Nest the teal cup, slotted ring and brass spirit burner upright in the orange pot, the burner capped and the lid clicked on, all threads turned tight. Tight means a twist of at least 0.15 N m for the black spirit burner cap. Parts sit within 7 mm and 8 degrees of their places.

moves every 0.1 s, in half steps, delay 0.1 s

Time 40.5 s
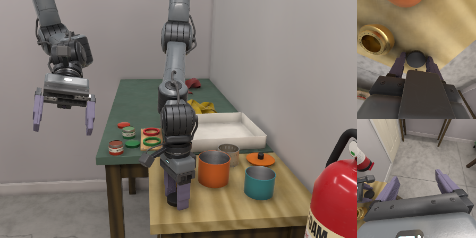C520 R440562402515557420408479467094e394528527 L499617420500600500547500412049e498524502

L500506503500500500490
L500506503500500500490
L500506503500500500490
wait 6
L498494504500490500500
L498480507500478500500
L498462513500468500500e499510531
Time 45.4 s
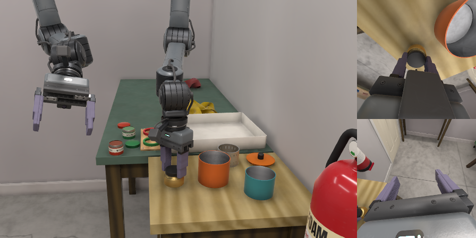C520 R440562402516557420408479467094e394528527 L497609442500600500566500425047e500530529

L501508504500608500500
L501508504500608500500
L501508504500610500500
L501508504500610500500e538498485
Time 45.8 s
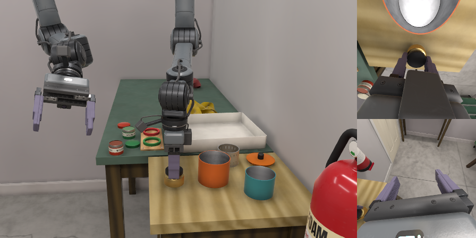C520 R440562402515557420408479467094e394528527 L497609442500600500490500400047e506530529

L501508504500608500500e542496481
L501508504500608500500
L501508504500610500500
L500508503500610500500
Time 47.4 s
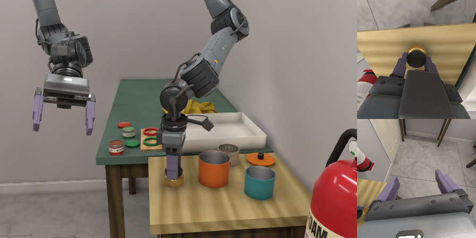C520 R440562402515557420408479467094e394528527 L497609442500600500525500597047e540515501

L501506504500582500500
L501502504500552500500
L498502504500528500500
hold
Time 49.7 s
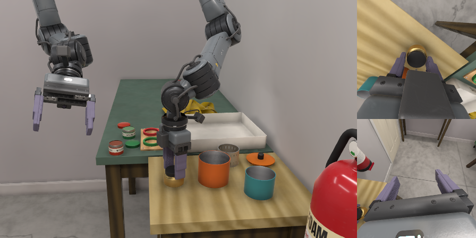C520 R440562402515557420408479467094e394528527 L497609442500600499444500583055e534521508

L500498500500398500500
L499498501500398500500
L500500500500398500500
L500500500500398500500
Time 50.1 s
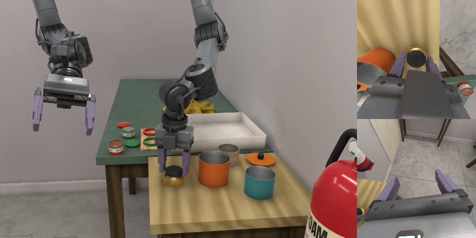C520 R440562402515557420408479467094e394528527 L497609442500600500402500518055e524526517

L500500500500398500500
L500500500500398500500
L499498499499400499500
L499498499499400499500
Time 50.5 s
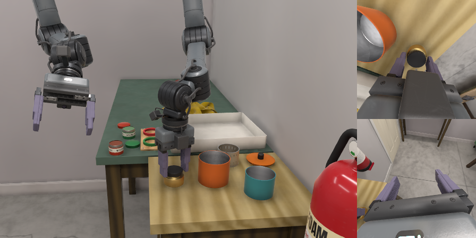C520 R440562402515557420408479467094e394528527 L497609442499600500418500442055e514529524

L500500500500398500500
L500500500500398500500
L499498499499400499500
L500498500500400497500
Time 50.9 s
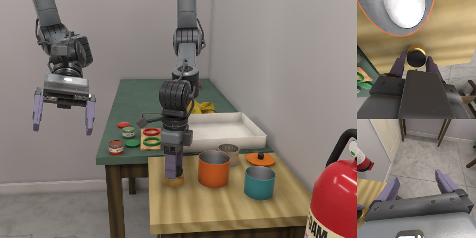C520 R440562402515557420408479467094e394528527 L497609442499600500483500401055e507530529

L500500500501398499500
L500500500500398500500
L500498500499398499500e482500501
L500498500499398499500
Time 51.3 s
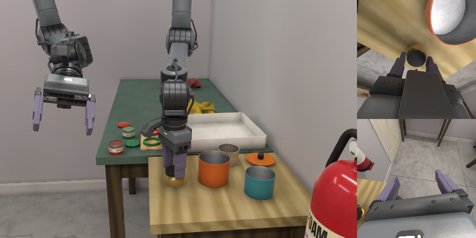C520 R440562402515557420408479467094e394528527 L497608442499600500558501418055e501530529

L500498497500398500500
L499500499500398500500
L500500497501398499500
L501500501501404499500
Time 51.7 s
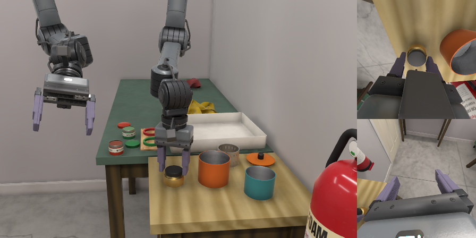C520 R440562402515557420408479467094e394529527 L497608442499600500599501484055e494529528

L500498500499438499500
hold
L501502501501498499500
hold
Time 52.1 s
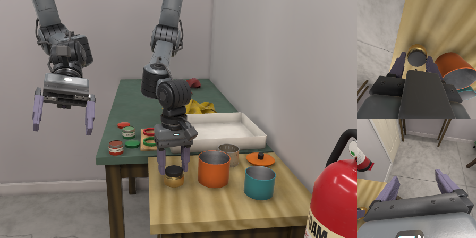C520 R440562402515557420408479467094e394529527 L497608442500600499595501531055e489528525

hold
L500500500500502500460
L500500500500502500460
L500500500500500500460
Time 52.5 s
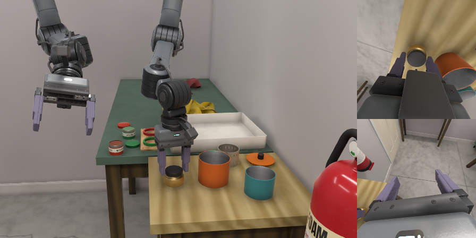C520 R440562402515557420408479467094e394529527 L497608442500600500595500531055e489528525

hold
L500500500500500500460
L500500500500500500490
L500500500500502500490
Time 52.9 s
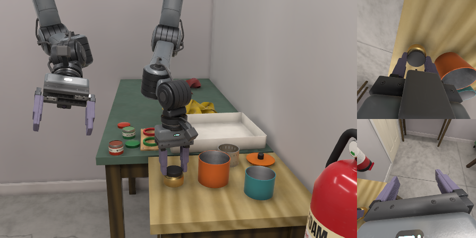C520 R440562402515557420408479467094e394529527 L497608442500600500595500531048e489528525

L499504501500514500490
L500510503500532500500
L501510504500562500500
L500512506500590500500
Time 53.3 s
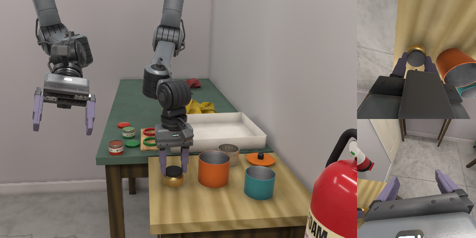C520 R440562402516557420408479467094e394528527 L497608442500600500599500513047e491529525

L501512504500604500500
L501512507500606500500
L501512507500606500500
L501512507500606500500
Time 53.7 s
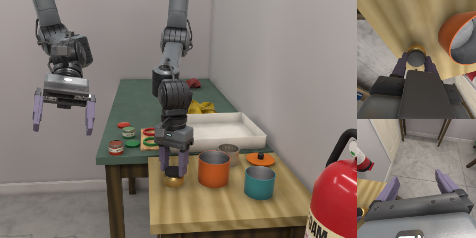C520 R440562402516557420408479467094e394529527 L497608442500600500580500440047e497530529

L500512506501606499500e535500503
L500512506501608499500e537500499
L503512506500608500500e533500497
L503510506500606500500
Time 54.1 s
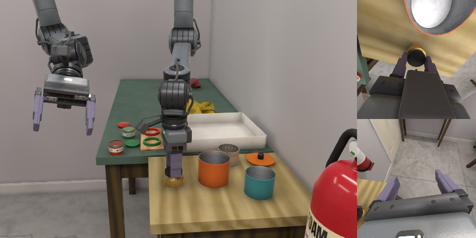C520 R440562402516557420408479467094e394528527 L497608442500600500512500401047e504530530

L501510504500606500500
L501510504500606500500
L501510504500606500500
L501510504500608500500
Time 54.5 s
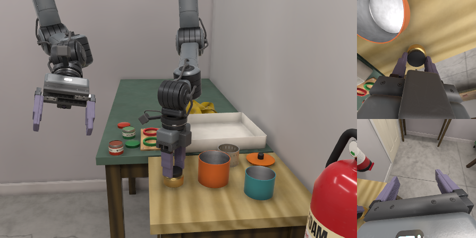C520 R440562402515557420408479467094e394528527 L497608442500600500437500422047e510529528

L501510504501608499500e545492470
L501510504501606499500e551488464
L501510504500606500500
L500510506501606499500
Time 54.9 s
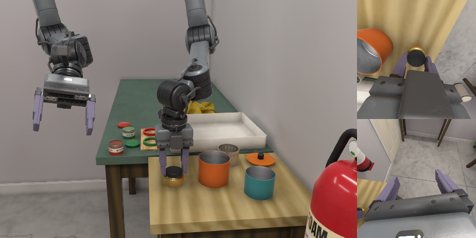C520 R440562402515557420408479467094e394528527 L497608442500600499400500492047e518528522

L500510506501606499500
L500510506501608499500
L501510507501608499500
L503510506501606499500
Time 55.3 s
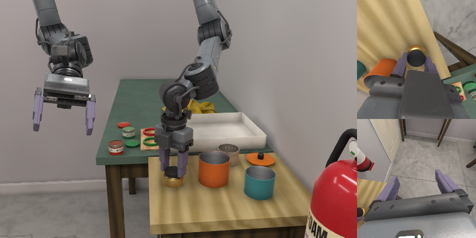C520 R440562402515557420408479467094e394528527 L497608442500600499425500566047e528524513

L503510506501606499500
L503510506500606497500
L501510507499608499500
L501510507500608500500
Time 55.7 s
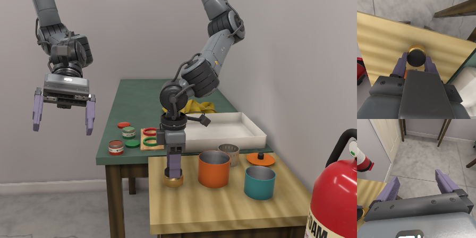C520 R440562402515557419408479467094e394528527 L497608442500600500496500600047e537518504

L503510506500606500500
L503510506499606499500
L503510506499608499500
L503510506500608500500
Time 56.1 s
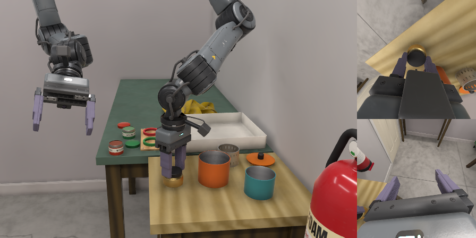C520 R440562402515557419408479467094e394528527 L497608442500600500569500572047e542512497

L501510504500606500500
L503510506500606500500
L503510506500606500500
L503510506500606500500
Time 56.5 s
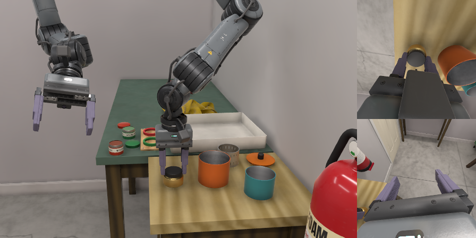C520 R440562402515557420408479467094e394528527 L497609442500600500600500500047e545506490

L501510504500608500500
L501510504500608500500
L501510504500606500500
L501510504501606499500
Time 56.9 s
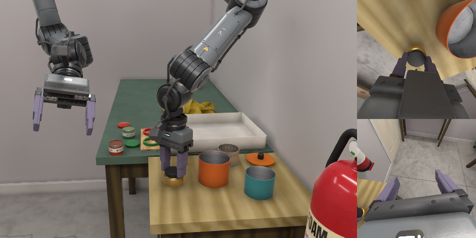C520 R440562402515557420408479467094e394528527 L497609442500600500569500428047e546500483

L501510504501606499500
L501510504500604500500
L501506504500580500500
L503504503501552499500
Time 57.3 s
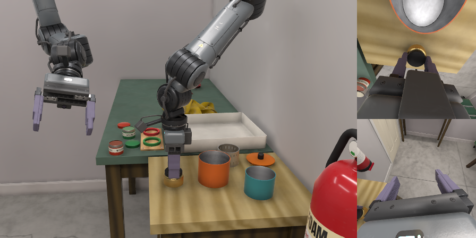C520 R440562402515557420408479467094e394528527 L497609442500600500500500400047e546494477

L500502503501528499500
hold
L499502501500502500500
hold
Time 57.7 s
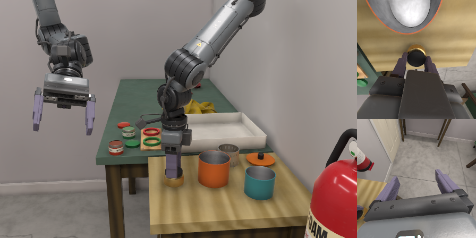C520 R440562402515557420408479467094e394528527 L497609442500600500482500402047e546492475

L500502500500500500510
L500502500500500500508
hold
hold
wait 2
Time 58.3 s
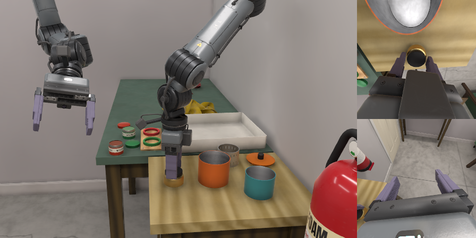C520 R440562402515557420408479467094e394528527 L497609442500600500482500402055e546492475

L500500500500494500500
L500500500500460500500e503516516
L500500500500420500500
L501500501500400500500
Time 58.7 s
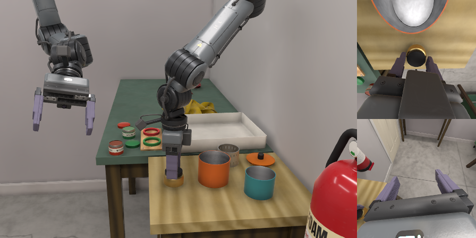C520 R440562402515557420408479467094e394528527 L497609442500600500495500400055e546494477

L500500500500396500500
L500500500500396500500
L500500500500396500500
L501500499500396500500
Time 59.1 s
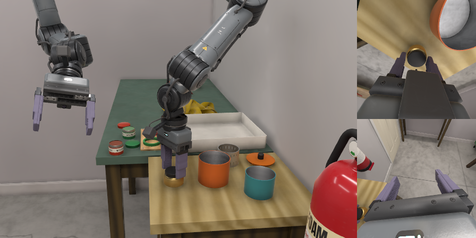C520 R440562402515557420408479467094e394528527 L497609443500600500567500426055e547500483

L501500499500396500500
L500500500500396500500
L499500501500396500500
L499500499500398500500
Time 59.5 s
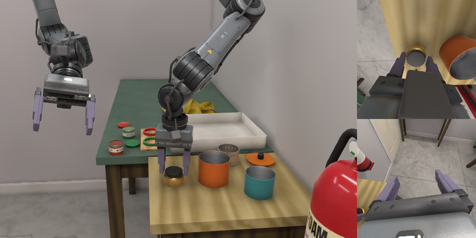C520 R440562402515557420408479467094e394528527 L497609443500600500600500496055e546505489

L499500499500396500500
L500500500500396500500
L499500501501396499500
L500498500501396499500
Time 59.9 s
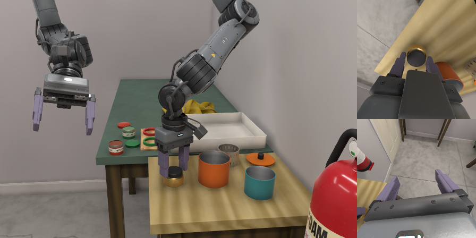C520 R440562402515557420408479467094e394528527 L497609442499600500572501569055e544510495

L499498499500396500500e478528536
L500500500499398499500
L500502503500398500500
L500500500500396500500
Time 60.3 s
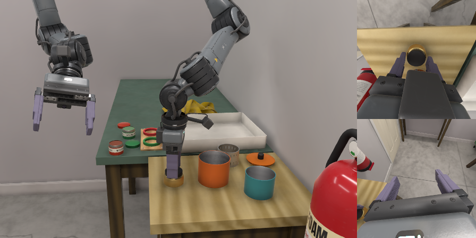C520 R440562402515557420408479467094e394528527 L497608443500600500501500600055e539516502

L500500500500396500500
L499500499500396500500
L500500500500396500500
L500498500499398499500
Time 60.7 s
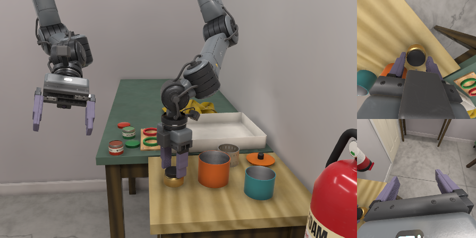C520 R440562402515557420408479467094e394528527 L497608443500600500429500571055e532522510

L500498500499398499500
L499500499500396500500
L500500500500396500500
L500500500500398500500
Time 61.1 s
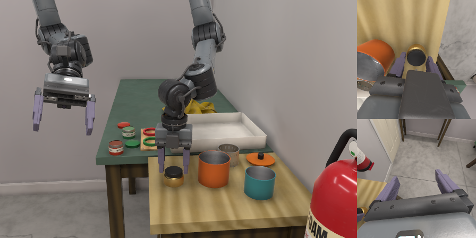C520 R440562402515557420408479467094e394528527 L497608442500600500400500498055e522527518

L500500500500398500500
L499498499499398499500
L500498500499396499500
L500500500500398500500
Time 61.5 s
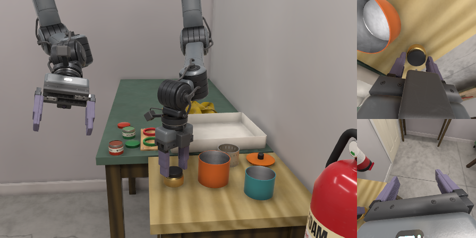C520 R440562402515557420408479467094e394528527 L497608442500600500431500427055e513529526

L500500500500398500500
L500498497499398499500
L500498500499398499500
L500500500501398499500
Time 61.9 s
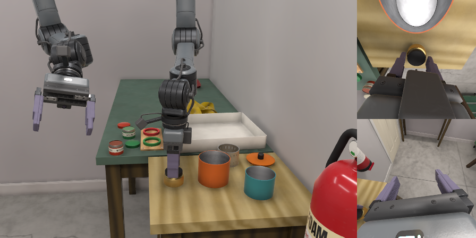C520 R440562402515557420408479467094e394528527 L497608442499600500504500400055e506530529

L500500500501396499500e483500499
L500498497499396499500
L501500499499396499500
L499500501500398500500
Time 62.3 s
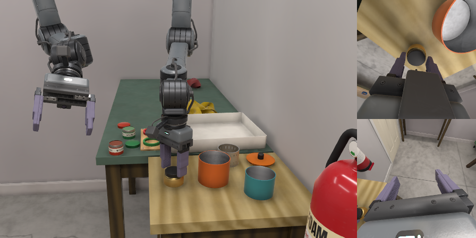C520 R440562402515557420408479467094e394528527 L497607442500600500574500433055e501530530

R500500500 L500500500500398500500
L501500499500396500500e459494478
L501498499501402499500e452492471
L499500501501438499500
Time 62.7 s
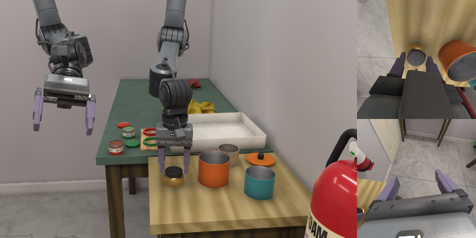C520 R440562403515557420408479467094e394528527 L497608442499600500600501507055e493529527

L500500500500478497500
hold
hold
hold
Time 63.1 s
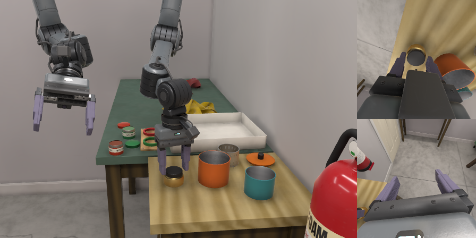C520 R440562403515557420408479467094e394528527 L497607443500600500594500535055e488528524

L500502500
hold
hold
hold
